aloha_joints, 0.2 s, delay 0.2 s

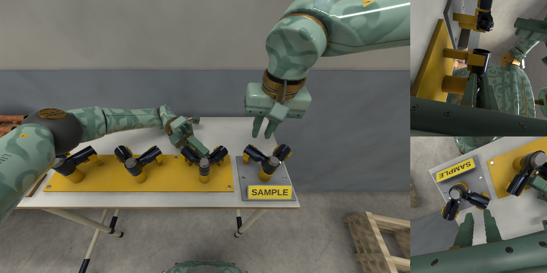R joints 134 34 -116 117 -93 89 -126, 427 -139 162, 0 -1 -100, 13 99 -1, 20. L joints 87 17 -112 60 -35 111 -70, 425 2 75, -73 -69 1, -5 7 100, 9. Torso joints 270. Base. Head 0 50. Camera 172 0 450, 64 0 -77, 0 -100 0
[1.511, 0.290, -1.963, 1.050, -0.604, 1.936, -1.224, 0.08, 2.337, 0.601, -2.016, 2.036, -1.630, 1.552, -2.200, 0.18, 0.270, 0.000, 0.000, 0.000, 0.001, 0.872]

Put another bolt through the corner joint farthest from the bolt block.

[1.509, 0.293, -1.959, 1.081, -0.588, 1.894, -1.202, 0.00, 2.337, 0.602, -2.016, 2.037, -1.630, 1.552, -2.199, 0.18, 0.270, 0.000, 0.000, 0.000, 0.002, 0.872]
